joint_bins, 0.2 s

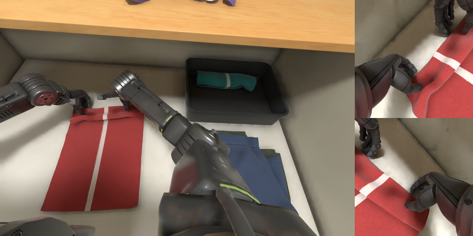R joints 34 12 -57 73 22 -60 38, 530 -10 25, -17 5 -98, 96 24 -15, 32, tips 13 17 105, 18 62 105, 3 62 105, -11 62 102, -23 64 92. L joints 26 32 -52 90 25 -59 43, 502 144 23, -16 -7 -98, -98 10 15, 31, tips 13 -17 104, 18 -61 105, 4 -62 105, -10 -62 102, -23 -63 92. Torso joints 841. Base. Camera 135 -183 590, 52 -5 -85, 1 -100 7

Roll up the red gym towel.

128 127 128 125 128 131 127 101 128 128 128 128 128 128 128 128 128 128 128 128 128 128 128 128 127 128 125 128 130 127 100 128 128 128 128 128 128 128 128 128 128 128 128 128 128 128 128 128 128 128
